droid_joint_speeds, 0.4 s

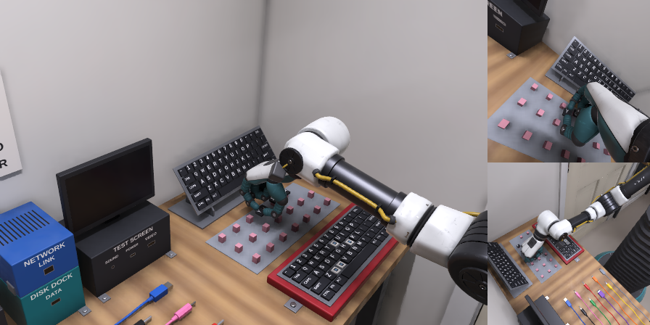R joints 24 23 77 21 -63 0, 564 -412 832, 0 0 -100, 100 -10 0, 4, tips 18 32 107, 19 59 108, 6 43 67, -10 41 60, -21 40 54. Torso joints 377. Base. Camera 202 226 1360, 47 -73 -49, -82 -56 5

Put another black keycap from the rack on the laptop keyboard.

[-0.71, 0.42, 0.78, 0.25, 0.00, 0.40, 1.00, 0.000, 0.000, 0.000, 0.000, 0.000, 0.000, 0.000, 0.003, -0.002, 0.000, 0.000, 0.000, -0.001, 0.003, -0.003, 0.000, 0.000, 0.000, 0.000]
